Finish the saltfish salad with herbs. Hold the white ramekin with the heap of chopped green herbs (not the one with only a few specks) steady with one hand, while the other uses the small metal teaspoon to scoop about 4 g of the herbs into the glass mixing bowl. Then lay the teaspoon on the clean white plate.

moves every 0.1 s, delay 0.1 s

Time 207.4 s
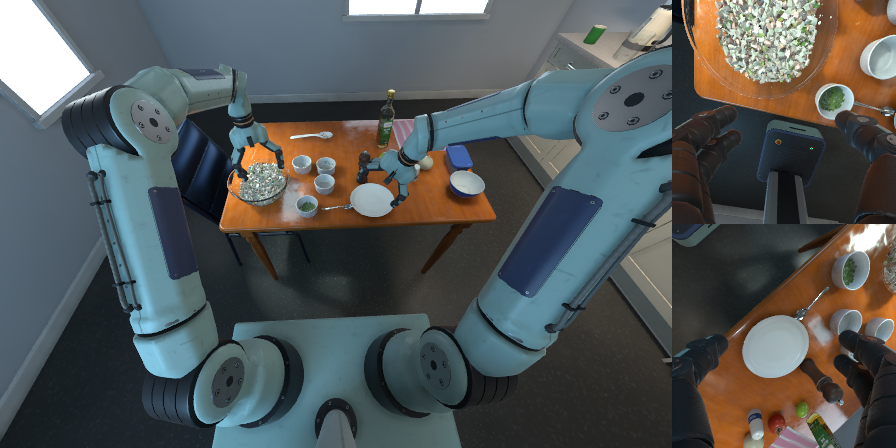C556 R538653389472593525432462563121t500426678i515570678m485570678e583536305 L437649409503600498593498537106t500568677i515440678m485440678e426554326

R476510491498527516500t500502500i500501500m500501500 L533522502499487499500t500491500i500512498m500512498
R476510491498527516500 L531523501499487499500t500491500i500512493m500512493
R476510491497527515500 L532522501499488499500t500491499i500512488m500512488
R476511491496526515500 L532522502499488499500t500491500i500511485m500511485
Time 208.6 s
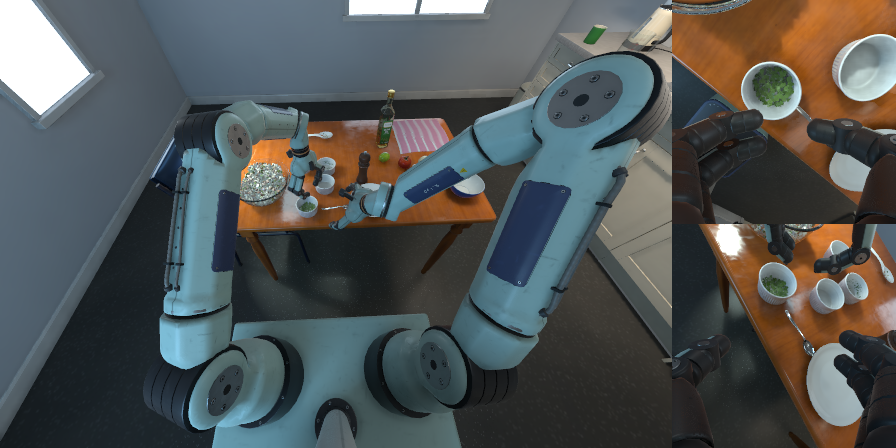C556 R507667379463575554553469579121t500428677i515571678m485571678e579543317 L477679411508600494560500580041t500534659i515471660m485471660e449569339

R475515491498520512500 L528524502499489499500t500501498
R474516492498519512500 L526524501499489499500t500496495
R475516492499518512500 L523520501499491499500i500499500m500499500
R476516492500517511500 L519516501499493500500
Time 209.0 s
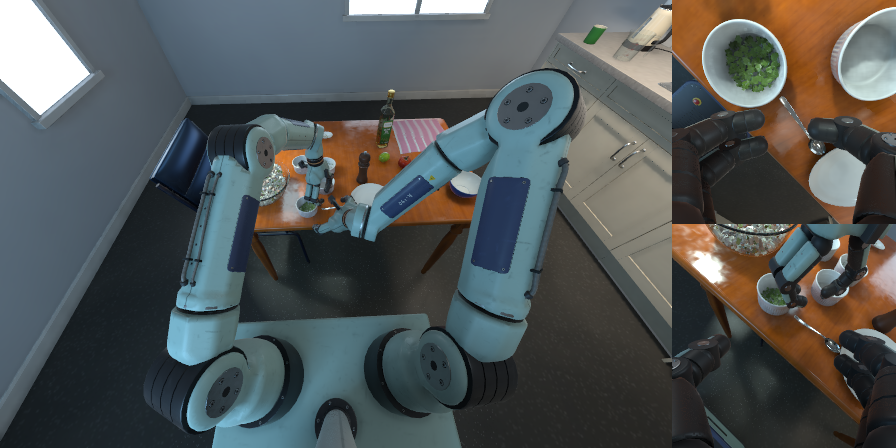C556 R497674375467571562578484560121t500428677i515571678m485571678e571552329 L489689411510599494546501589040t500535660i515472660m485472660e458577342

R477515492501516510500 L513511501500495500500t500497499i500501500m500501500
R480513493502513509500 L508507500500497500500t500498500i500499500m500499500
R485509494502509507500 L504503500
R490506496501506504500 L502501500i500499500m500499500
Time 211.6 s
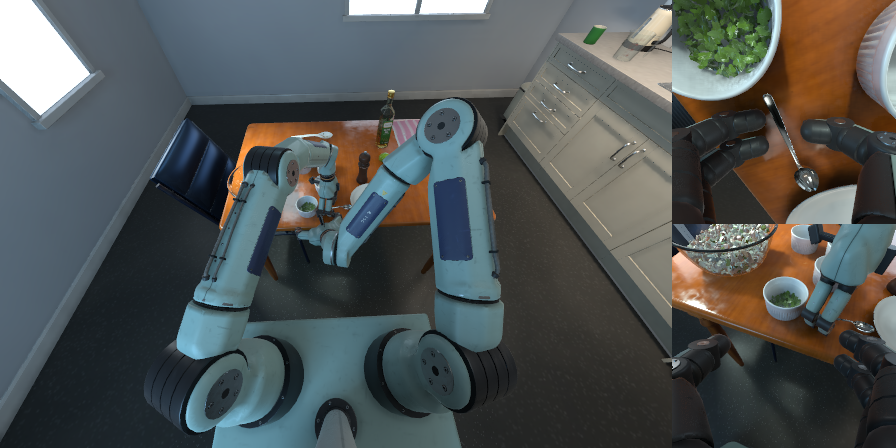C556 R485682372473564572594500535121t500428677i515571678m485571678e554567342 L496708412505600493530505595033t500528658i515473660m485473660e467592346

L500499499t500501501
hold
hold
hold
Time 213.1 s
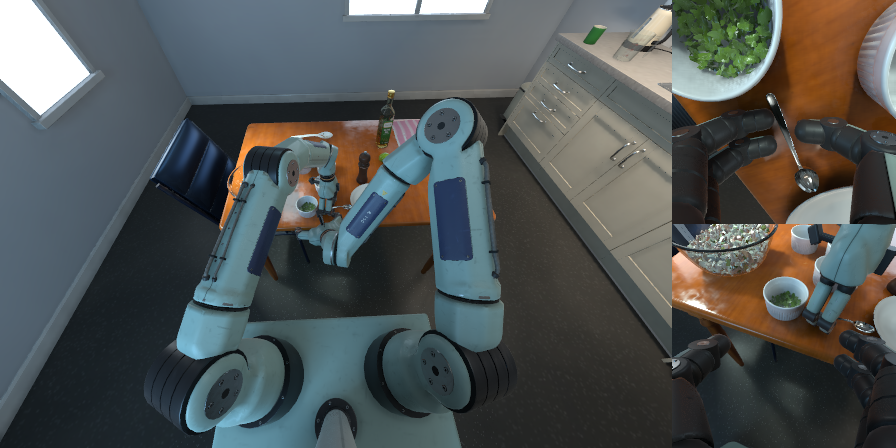C556 R485682372473564572594500535121t500428677i515571678m485571678e554567342 L496708412505600493530505595017t500522659i515482660m485482660e467592346

Lt500496500i500505500m500505500
Lt500496500i500505500m500505500
Lt500496499i500505500m500505500
Lt500501500i500500499m500505500
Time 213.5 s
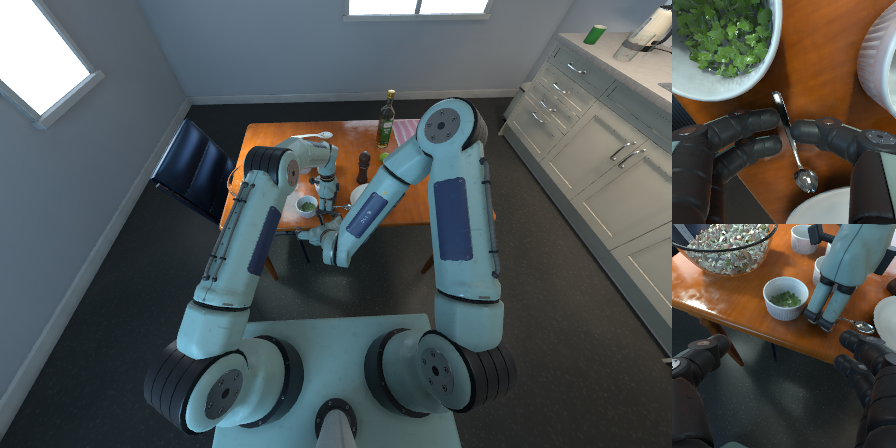C556 R485682372473564572594500535121t500428677i515571678m485571678e554567342 L496708412505600493530505595007t500517659i515487660m485488660e467592346

L500501500t500500499i500500499m500499500
L500502500t500498499i500502499m500501499
Lt500496498i500503499m500501499
L500502499
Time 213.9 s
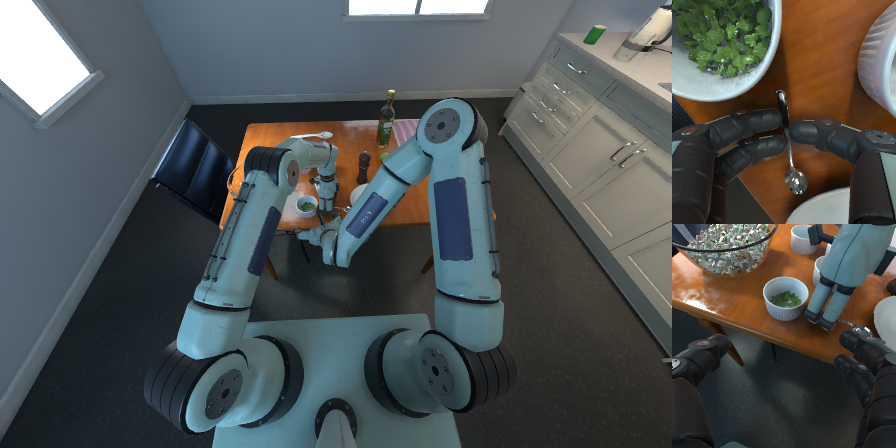C556 R485682372473564572594500535121t500428677i515571678m485571678e554567342 L496709412505600493530505595004t500516658i515489659m485490660e467592346

hold
L500501500t500498500i500502500
hold
hold
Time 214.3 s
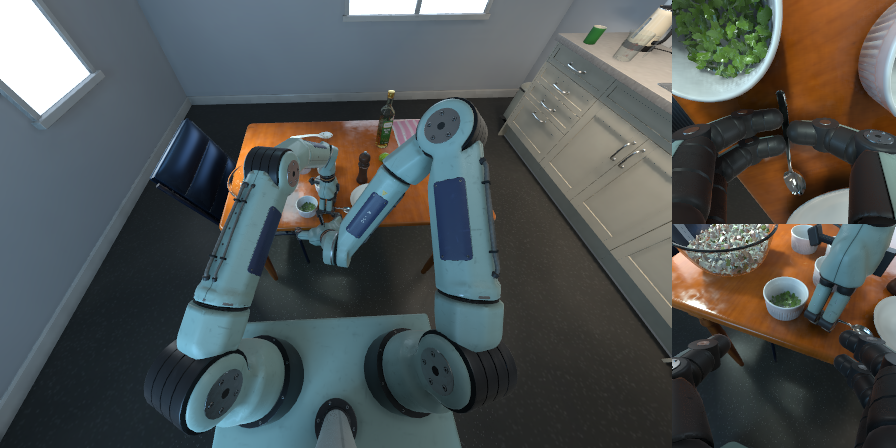C556 R485682372473564572594500535121t500428677i515571678m485571678e554567342 L496709412505600493530505595002t500514657i515490659m485491659e467592346

hold
L500500500
L500498500
L500494499t500498499i500503499m500502499
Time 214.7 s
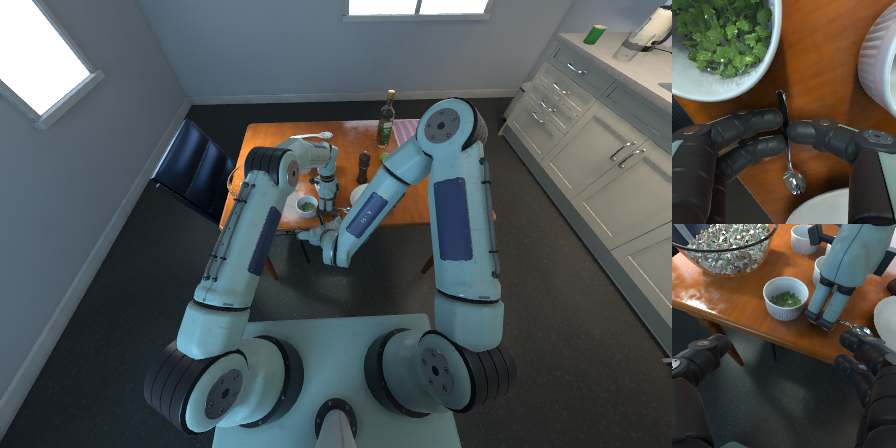C556 R485682372473564572594500535121t500428677i515571678m485571678e554567342 L496709412505600493530505595001t500514658i515490660m485491659e467592346

L500490499
L500483500t500498499
L500478501m500502499
L500473500500501499500t500497499i500503499m500503499
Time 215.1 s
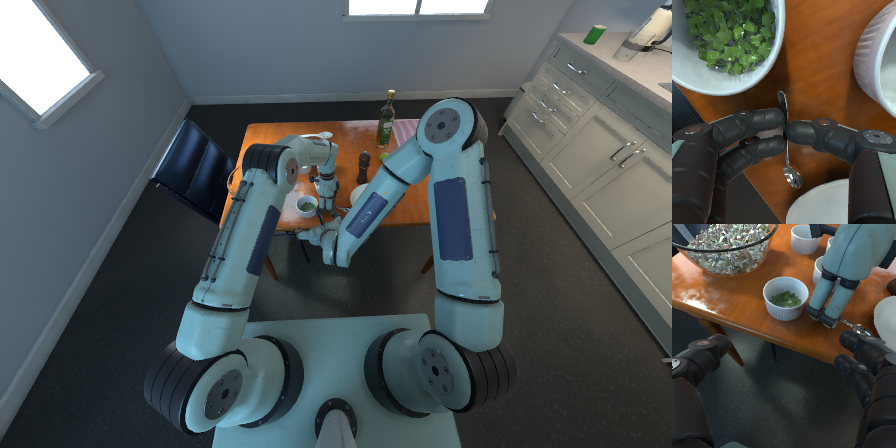C556 R485682372473564572594500535121t500428677i515571678m485571678e554567342 L496705412505600493530505595000t500514658i515491660m485491659e467589345

L500471500501504499500
L499471501502511497500i500504498m500504498
L497474501504519494500t500497499
L494478502506526491500
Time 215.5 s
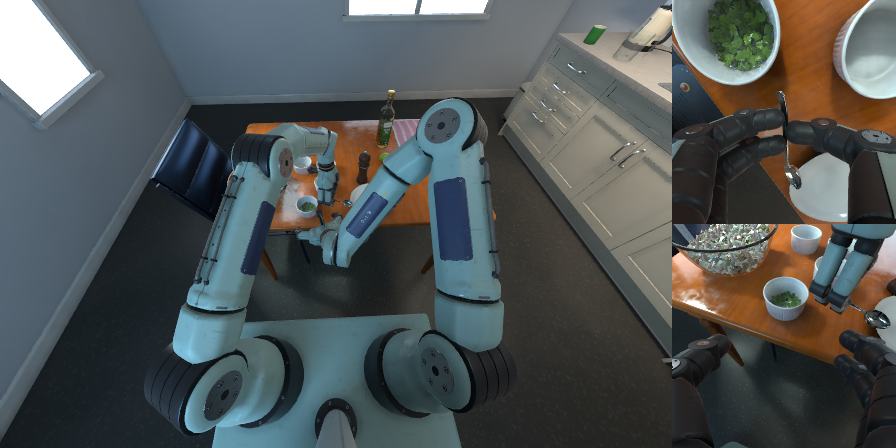C556 R485682372473564572594500535121t500428677i515571678m485571678e554567342 L496693412507600495537502593000t500513657i515491660m485491660e465581343

L494481503507532489500t500496499m500505498
L494483503509536489500i500505497
L494484503511536489500e457492498
L494485503513536490500t500495498i500506496m500506496e456494497
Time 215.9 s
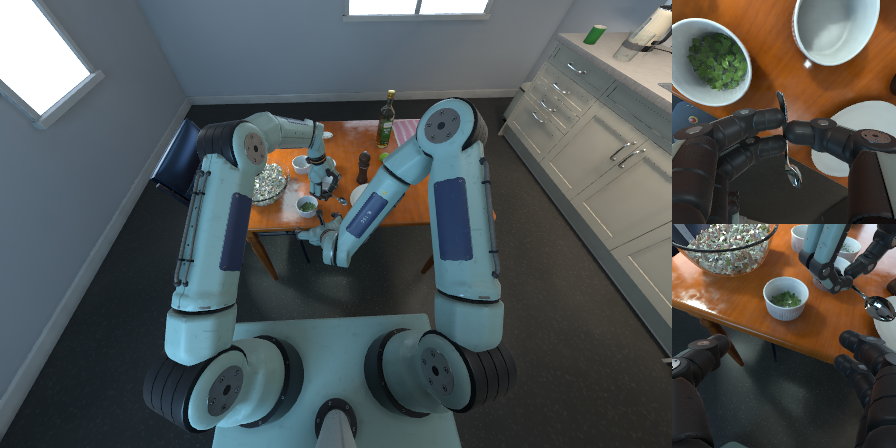C556 R485682371473564572594500535121t500428677i515571678m485571678e554567342 L494685413520598499573486567000t500512658i515491660m485492660e451574341

L493486503515535490500
R498502504502501500500 L494488503517535491500
R497506508504502501500 L493490503519534491500
R493510514508503502500 L493491503520533492500t500495498i500507496m500507496
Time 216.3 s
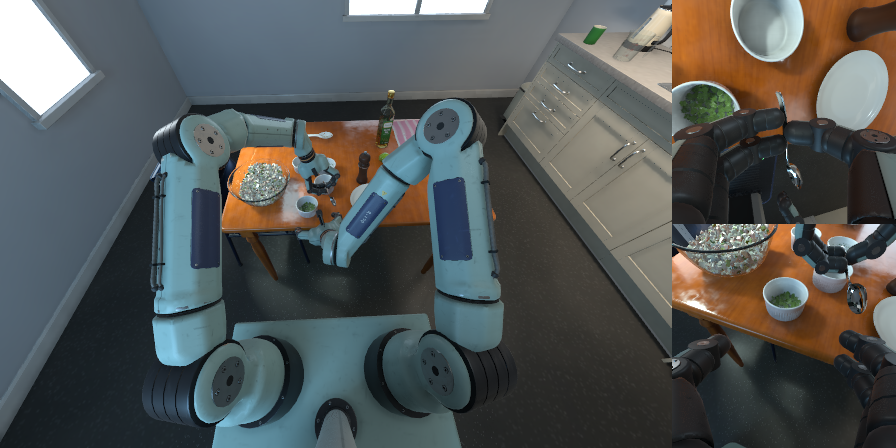C556 R484682372473564572594500535121t500428677i515571678m485571678e553568343 L492679415534594506592465517000t500512657i515491660m485492660e433572340

R491514519511504503500 L493492503522532492500
R488517523513505504500 L494494503524531493500t500494498i500508495m500508495
R487518525515505504500 L493496503525530493500
R487518526516505504500 L494496503526529494500e453525493
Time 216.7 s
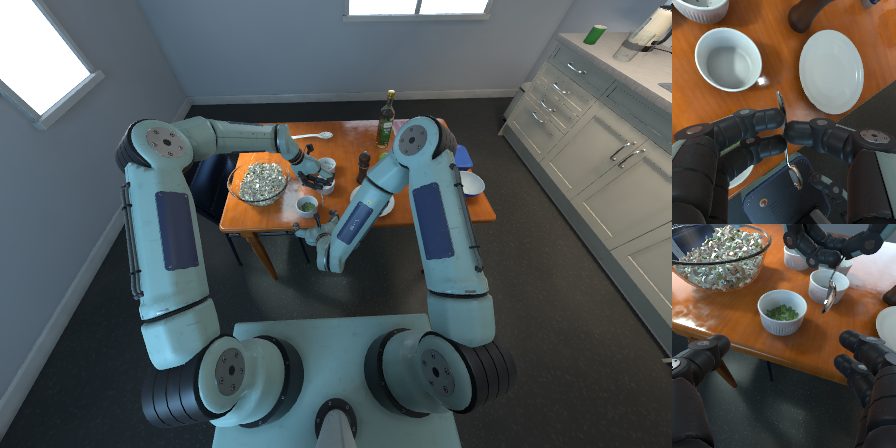C556 R481688380475552582596499529121t500428677i515571678m485571678e545580349 L490675416549586515583460461000t500511657i515491660m485492661e416575337

R487519526516505504500 L494497503527527494500
R488518525515505504500 L494498502527524495500
R489516522513505504500 L494499502524521495500
R492511516510503503500 L496499502518515496500
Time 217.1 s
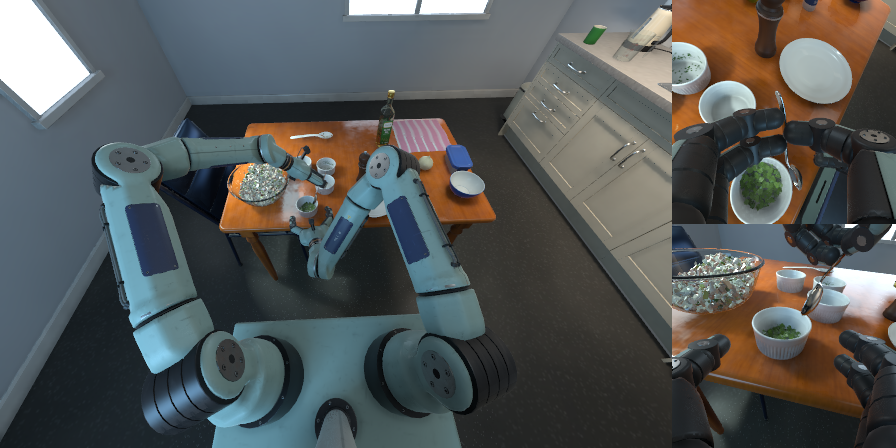C556 R476695391480531593598499522121t500428677i515571678m485571678e534601353 L488673418563574524556478420000t500511657i515491660m485492661e397586334

R495507510506502502500 L498500501512510497500
R498503504503501501500 L500500500506505499500
R500501501
hold
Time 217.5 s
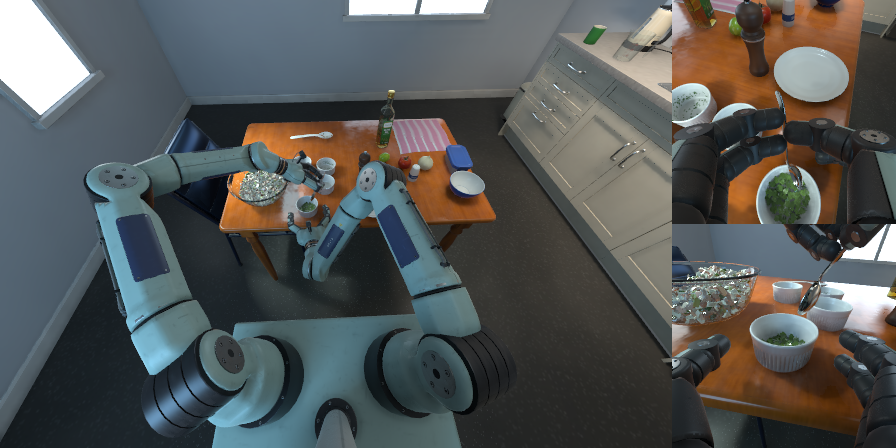C556 R473698396482521596598500518121t500428677i515571678m485571678e530610353 L486673418570566527541493409000t500511657i515491660m485492661e389595333

hold
hold
L503502499501502503500t500496499i500509494m500509494
L506504499502505507500
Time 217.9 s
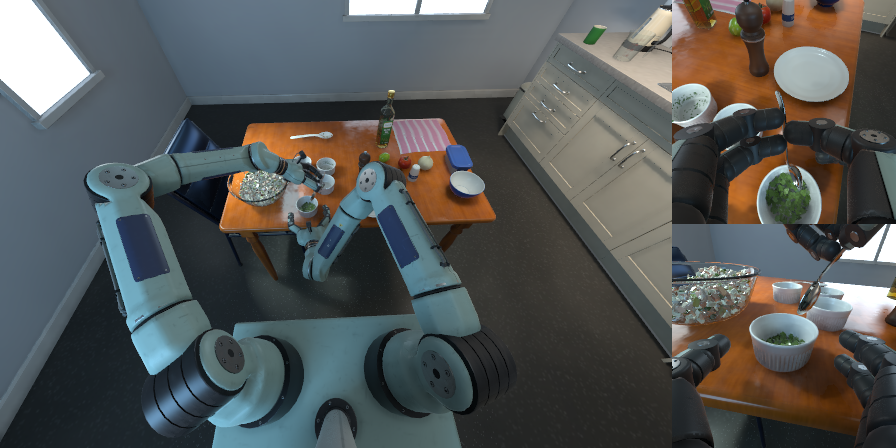C556 R473698396482521596598500518121t500428677i515571678m485571678e530611353 L486673418570566527541494409000t500511657i515491660m485492661e389595333

L511506498503508513500
L514508498503510519500
L517510497504513523500
L518511497504514525500e555475514
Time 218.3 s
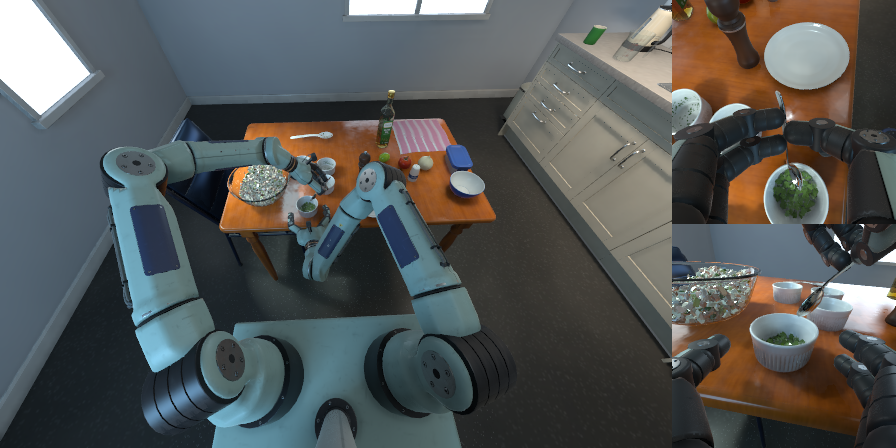C556 R473698396482521596598500518121t500428677i515571678m485571678e530611353 L491677418558579522529505404000t500511657i515491660m485492661e400588336

L518512497503514526500e558481513
L519512497502513527500e562486512
L519512497501512527500
L519512497500511528500
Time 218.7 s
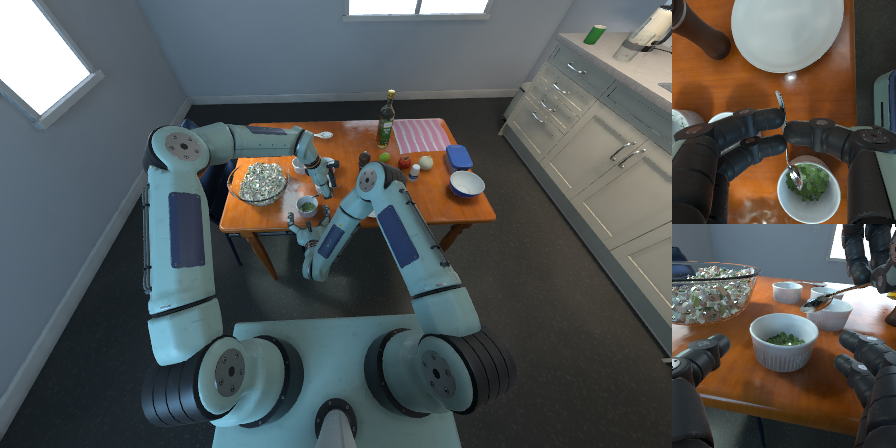C556 R473698396482521596598500518121t500428677i515571678m485571678e530611353 L498682416529594516504516401000t500511657i515491660m485492661e423580342

L519514497499510527500
L518515496499509525500
L514518497500507521500
L510521498500505515500
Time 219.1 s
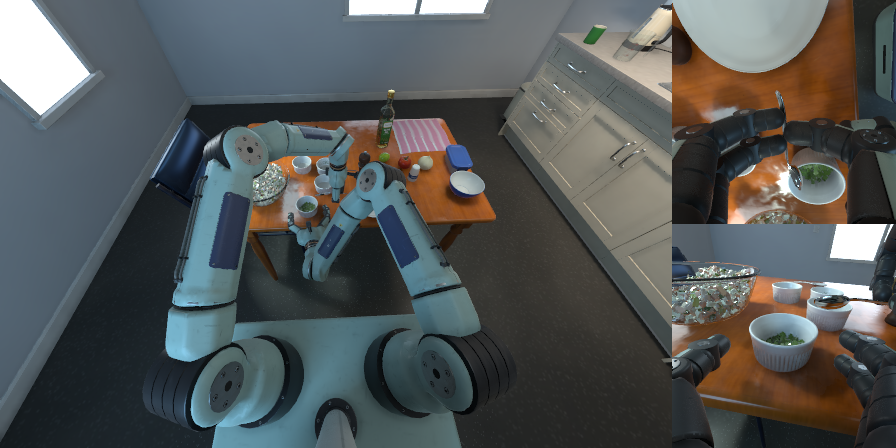C556 R473698396482521596598500518121t500428677i515571678m485571678e530611353 L504688415496599513485513402000t500511657i515491660m485492661e451581344

L505525498500503508500
L502527499500501503500
L500526500
L500524500
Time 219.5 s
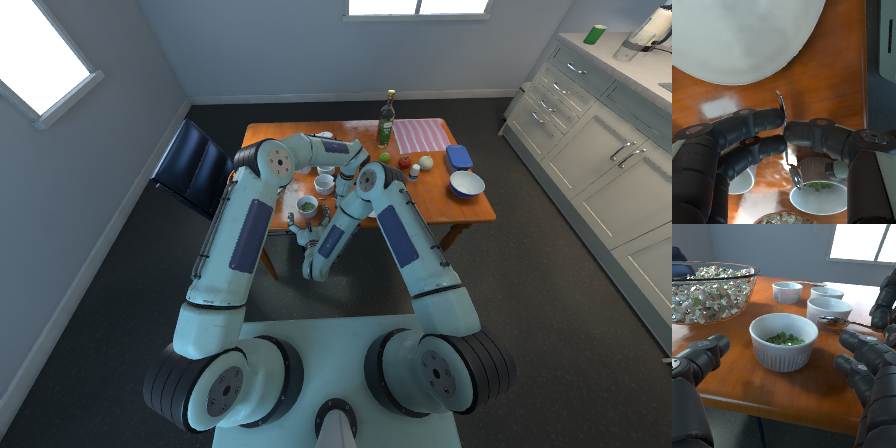C556 R473698396482521596598500518121t500428677i515571678m485571678e530611353 L506699414486598513480511403000t500511657i515491660m485492661e464588345

L500518500t500496500i500510493m500509493
L500512500
hold
L500502500
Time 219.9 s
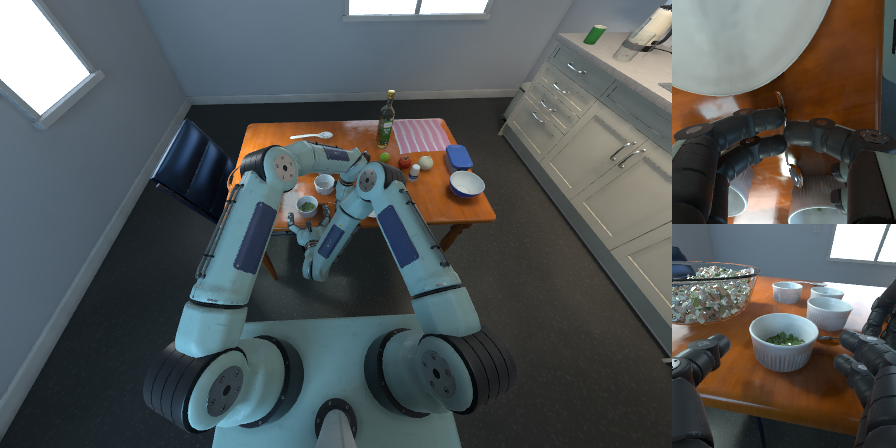C556 R473698396482521596598500518121t500428677i515571678m485571678e530611353 L506706414486598513480511403000t500511657i515491660m485492661e465593347

L500500500
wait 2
L500500500
L500502500
L500504500
L500504500
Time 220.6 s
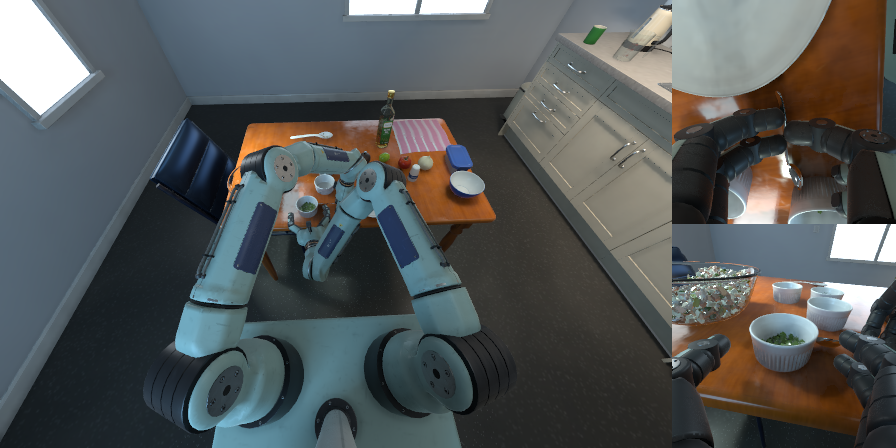C556 R473698396482521596598500518121t500428677i515571678m485571678e530611353 L506706414486598514480511403000t500511657i515491660m485492661e465594347

L500504500
L500504500
L500504500500500501500
L500500500500500500500
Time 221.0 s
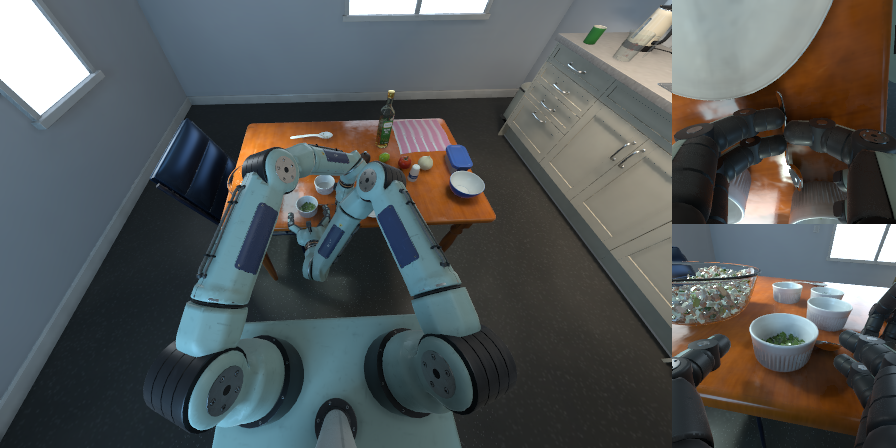C556 R473698396482521596598500518121t500428677i515571678m485571678e530611354 L506708414486598514480511403000t500512657i515491660m485492660e465595347

hold
hold
hold
hold
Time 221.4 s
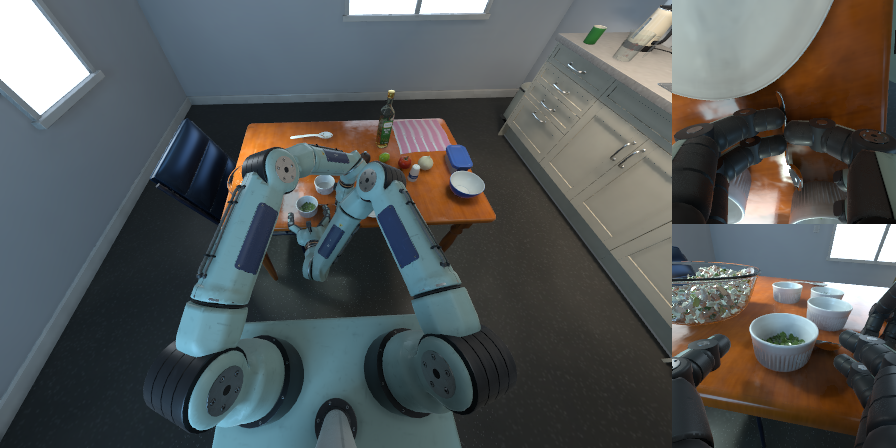C556 R473698396482521596598500518121t500428677i515571678m485571678e530611353 L506708414487598514480511403000t500512657i515492660m485492660e465595347

hold
Lt500498500i500507495m500507495
Lt500499500i500502499m500502499
Lt500501500i500499500m500499500
hold
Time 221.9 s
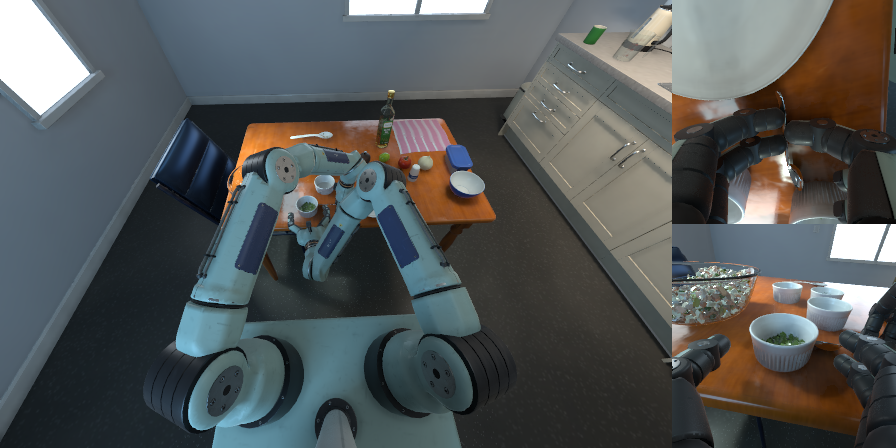C556 R473698396482521596598500518121t500428677i515571678m485571678e530611353 L506708414486598514480511403000t500512657i515491660m485492660e465595347

Lt500501500i500499500m500498500
Lt500502500i500498500
Lt500505501i500495500m500496500
Lt500508501i500489500m500491500
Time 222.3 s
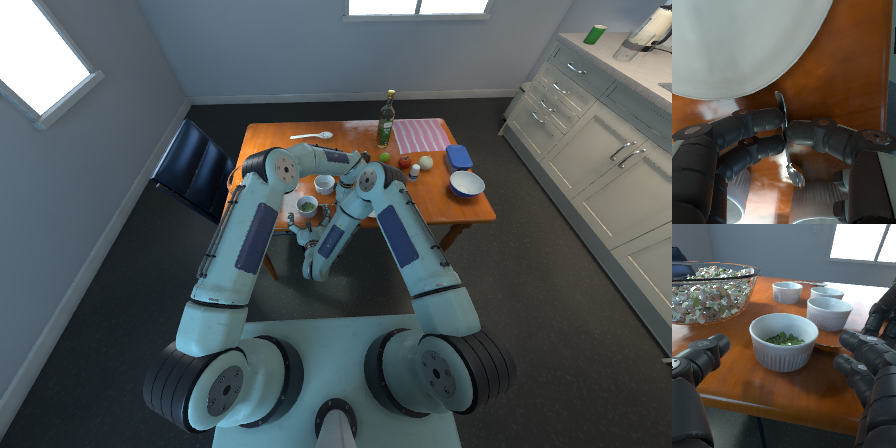C556 R473698396482521596598500518121t500428677i515571678m485571678e530611353 L506708414486598514480511403001t500514658i515490661m485490660e465595347

Lt500510501i500488499m500489499
Li500492500m500491500
Lt500503500
hold
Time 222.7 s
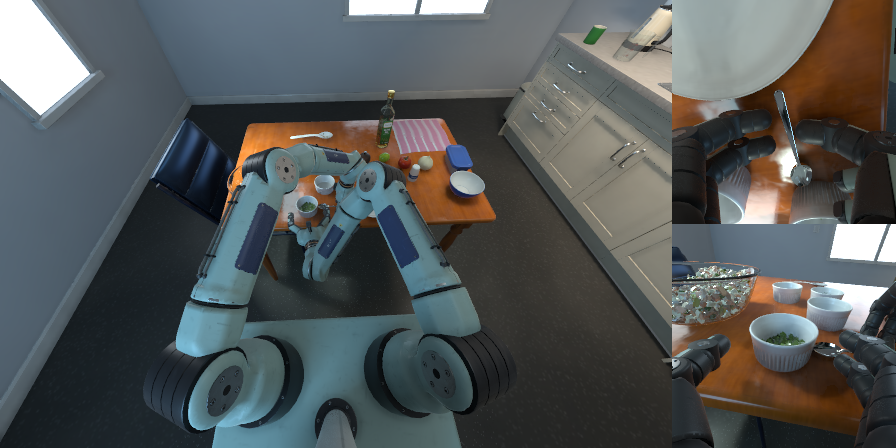C556 R473698396482521596598500518121t500428677i515571678m485571678e530611353 L506708414486598514480511403022t500524659i515479660m485480660e465595347

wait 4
L500499499
L500495499
L500493500
L500495500
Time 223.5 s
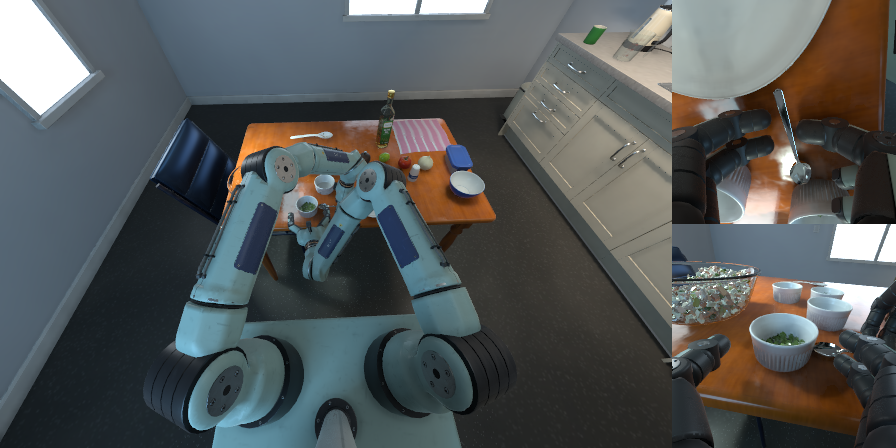C556 R473698396482521596598500518121t500428677i515571678m485571678e530611353 L506707414486598514480511403022t500523658i515478660m485479660e465594347

hold
L500500500
hold
Lt500499500i500501500m500501500
L501500499498497500500
L502500499495492498500
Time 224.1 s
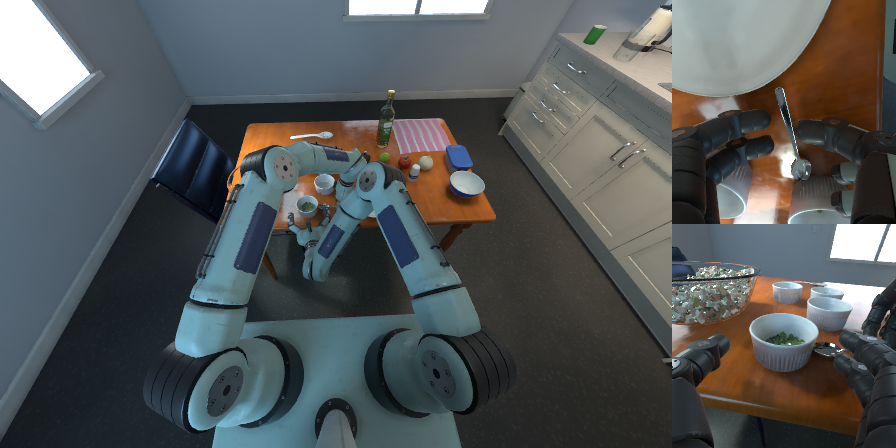C556 R473698396482521596598500518121t500428677i515571678m485571678e530611353 L506706414486598514480511403022t500523658i515478660m485479660e465593347

L503500498493488497500t500499500
L502500499493487497500
L502500498495492498500
L501500499498497499500
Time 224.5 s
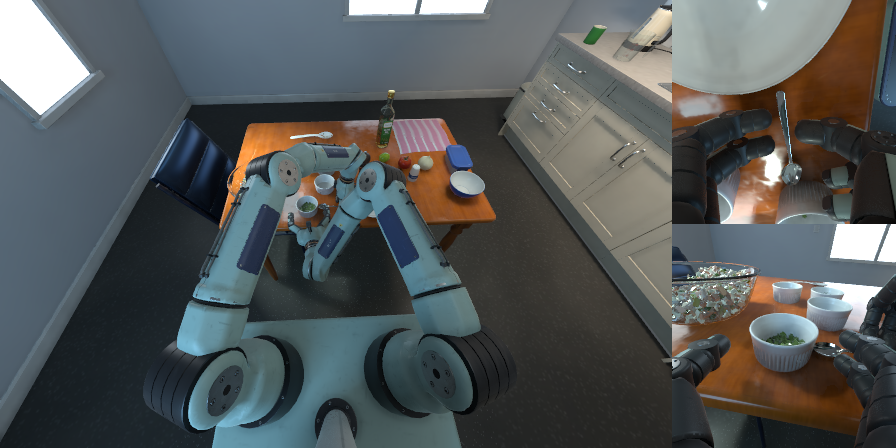C556 R473698396482521596598500518121t500428677i515571678m485571678e530610353 L507706413488599503495503400020t500522658i515479660m485479660e467598348

hold
hold
hold
L500501501
L500503501
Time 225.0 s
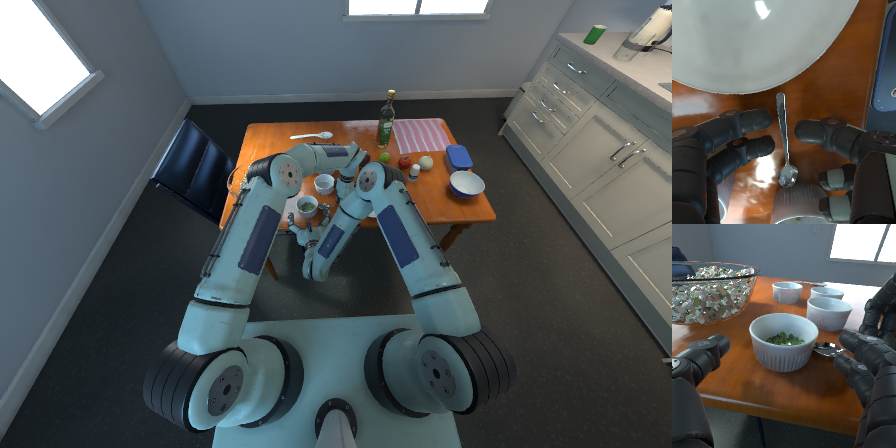C556 R473698396482521596598500518121t500428677i515571678m485571678e530611353 L507706413489599501498501400020t500522658i515479660m485479660e467599348

L499504500
L499504500
L500504500
L500505500
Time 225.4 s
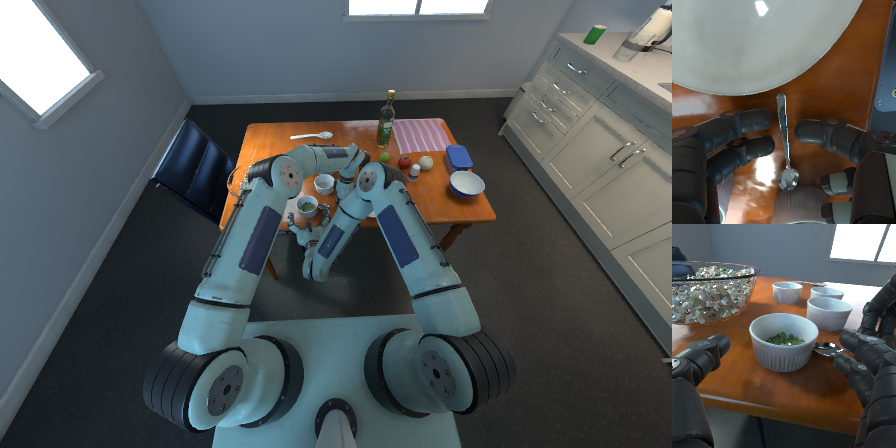C556 R473698396482521596598500518121t500428677i515571678m485571678e530611353 L507708413489599501498501400020t500522658i515479660m485479660e467601348

L500505500
L500506500
L500499499
hold
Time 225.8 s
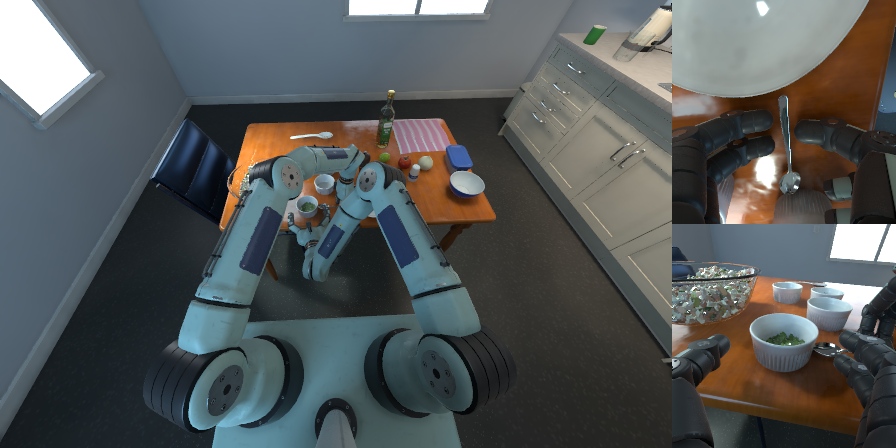C556 R473698396482521596598500518121t500428677i515571678m485571678e530611354 L507709414490599502498501400019t500522658i515481659m485479660e467602348

hold
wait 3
Lt500497500i500503500m500503500
Lt500496500i500505500m500505500
Lt500496500m500505500
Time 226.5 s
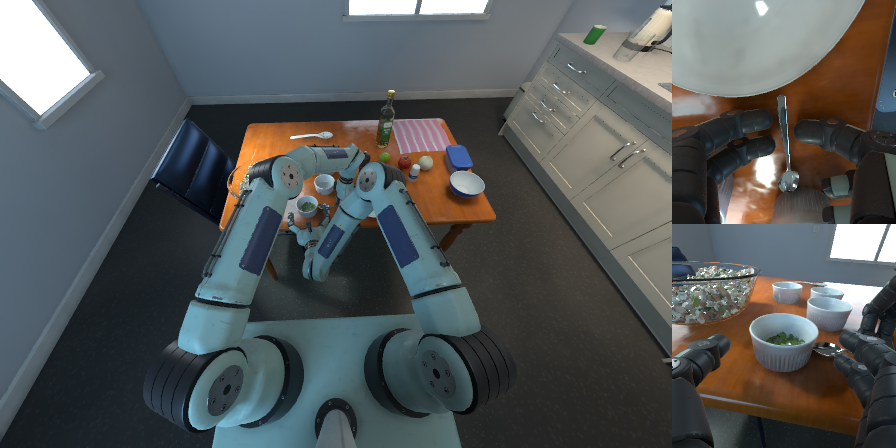C556 R473698396482521596598500518121t500428677i515571678m485571678e530611353 L507708413489599501498501400017t500521658i515481660m485481660e467601348

Lt500496500i500505500m500505500
Li500505500m500505500
Lt500497500i500505500m500505500
Lt500497500i500505500m500505500
